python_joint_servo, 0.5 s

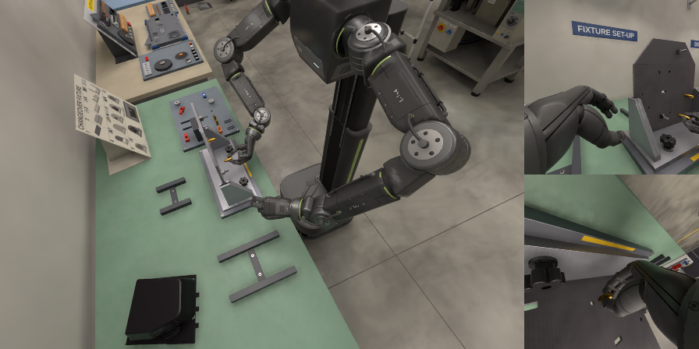R joints 63 15 -121 99 -24 -61 -12, 480 58 965, 100 4 -3, -5 77 -64, 4, tips 12 30 104, 20 47 105, 5 46 105, -8 36 47, -18 35 43. L joints 70 82 -121 100 56 38 53, 447 315 1032, 30 -73 -61, -89 2 -46, 30, tips 12 -18 104, 20 -61 106, 5 -61 106, -8 -34 55, -18 -33 50. Torso joints 890. Base. Camera 518 687 1701, -13 -56 -82, -92 37 -11
right.servo_j([1.092, 0.258, -2.104, 1.727, -0.414, -1.065, -0.212])
right.gripper.move(0.004)
right.move_thumb(0.012, 0.030, 0.104)
right.move_index(0.020, 0.047, 0.105)
right.move_middle(0.005, 0.046, 0.105)
right.move_ring(-0.008, 0.036, 0.047)
right.move_little(-0.018, 0.035, 0.043)
left.servo_j([1.222, 1.424, -2.105, 1.746, 0.983, 0.655, 0.921])
left.gripper.move(0.030)
left.move_thumb(0.012, -0.018, 0.104)
left.move_index(0.020, -0.061, 0.106)
left.move_middle(0.005, -0.061, 0.106)
left.move_ring(-0.008, -0.034, 0.055)
left.move_little(-0.018, -0.033, 0.050)
torso.move(0.890)
base.move(0.000, 0.000, 0.000)

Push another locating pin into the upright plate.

right.servo_j([1.114, 0.253, -2.095, 1.673, -0.396, -1.000, -0.198])
right.gripper.move(0.000)
right.move_thumb(0.013, 0.042, 0.100)
right.move_index(0.019, 0.040, 0.103)
right.move_middle(0.005, 0.041, 0.102)
right.move_ring(-0.008, 0.035, 0.047)
left.servo_j([1.221, 1.424, -2.105, 1.745, 0.982, 0.656, 0.921])
left.move_thumb(0.012, -0.017, 0.104)
left.move_little(-0.017, -0.033, 0.050)
